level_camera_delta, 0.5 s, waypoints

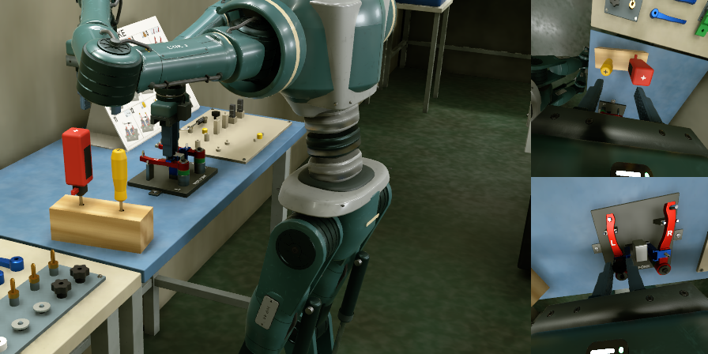R -192 646 1678, 0 100 0, 31 0 95, 24. L -292 460 1407, 0 100 0, -93 0 37, 56. Base. Camera 734, 2 39 92, 100 -4 0

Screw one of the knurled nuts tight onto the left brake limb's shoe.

R500500500501624500496 L500500500 B500500500
